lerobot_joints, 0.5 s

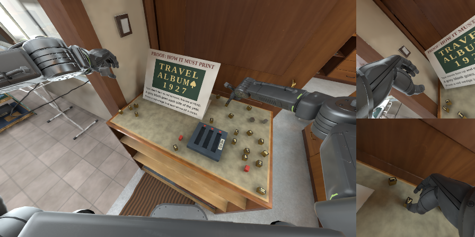R joints 90 40 -110 70 59 -47 89, 697 -282 64, 15 21 -96, 82 -57 1, 18, tips 13 18 104, 12 61 105, 5 37 62, -8 34 56, -18 33 50. L joints 131 70 -117 126 49 -58 70, 544 262 316, 47 -1 -88, -88 0 -47, 31, tips 13 -18 104, 18 -61 105, 3 -61 105, -10 -62 102, -23 -64 92. Torso joints 734. Base. Camera 131 4 540, 64 3 -76, 5 -100 0
{"right_j1.pos": 89.6, "right_j2.pos": 39.6, "right_j3.pos": -109.6, "right_j4.pos": 69.8, "right_j5.pos": 58.8, "right_j6.pos": -47.1, "right_j7.pos": 89.2, "right_grip.pos": 23, "right_thumb_x.pos": 12.7, "right_thumb_y.pos": 17.9, "right_thumb_z.pos": 104.3, "right_index_x.pos": 12.5, "right_index_y.pos": 61.1, "right_index_z.pos": 105.0, "right_middle_x.pos": 5.2, "right_middle_y.pos": 36.8, "right_middle_z.pos": 62.4, "right_ring_x.pos": -8.4, "right_ring_y.pos": 33.7, "right_ring_z.pos": 55.6, "right_little_x.pos": -18.0, "right_little_y.pos": 33.0, "right_little_z.pos": 50.2, "left_j1.pos": 130.8, "left_j2.pos": 70.4, "left_j3.pos": -116.7, "left_j4.pos": 126.1, "left_j5.pos": 49.1, "left_j6.pos": -57.7, "left_j7.pos": 70.1, "left_grip.pos": 38, "left_thumb_x.pos": 12.6, "left_thumb_y.pos": -17.8, "left_thumb_z.pos": 104.4, "left_index_x.pos": 17.6, "left_index_y.pos": -61.0, "left_index_z.pos": 105.2, "left_middle_x.pos": 3.5, "left_middle_y.pos": -61.3, "left_middle_z.pos": 105.1, "left_ring_x.pos": -10.4, "left_ring_y.pos": -61.6, "left_ring_z.pos": 102.2, "left_little_x.pos": -23.3, "left_little_y.pos": -63.6, "left_little_z.pos": 91.8, "t1.pos": 733.5, "forward.pos": 0.0, "left.pos": 0.0, "turn_left.pos": 0.0}

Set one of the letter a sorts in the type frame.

{"right_j1.pos": 86.1, "right_j2.pos": 37.8, "right_j3.pos": -109.2, "right_j4.pos": 66.4, "right_j5.pos": 57.9, "right_j6.pos": -45.0, "right_j7.pos": 90.0, "right_grip.pos": 23, "right_thumb_x.pos": 12.8, "right_thumb_y.pos": 17.7, "right_thumb_z.pos": 104.3, "right_index_x.pos": 12.2, "right_index_y.pos": 61.1, "right_index_z.pos": 105.0, "right_middle_x.pos": 5.9, "right_middle_y.pos": 36.8, "right_middle_z.pos": 62.2, "right_ring_x.pos": -7.7, "right_ring_y.pos": 33.7, "right_ring_z.pos": 55.5, "right_little_x.pos": -17.6, "right_little_y.pos": 32.3, "right_little_z.pos": 49.8, "left_j1.pos": 130.8, "left_j2.pos": 70.4, "left_j3.pos": -116.7, "left_j4.pos": 126.1, "left_j5.pos": 49.1, "left_j6.pos": -57.8, "left_j7.pos": 70.1, "left_grip.pos": 38, "left_thumb_x.pos": 12.8, "left_thumb_y.pos": -17.9, "left_thumb_z.pos": 104.5, "left_index_x.pos": 17.6, "left_index_y.pos": -61.9, "left_index_z.pos": 105.4, "left_middle_x.pos": 3.5, "left_middle_y.pos": -60.6, "left_middle_z.pos": 105.3, "left_ring_x.pos": -10.4, "left_ring_y.pos": -62.1, "left_ring_z.pos": 102.3, "left_little_x.pos": -23.3, "left_little_y.pos": -63.9, "left_little_z.pos": 91.9, "t1.pos": 733.6, "forward.pos": 0.2, "left.pos": -0.1, "turn_left.pos": 0.0}
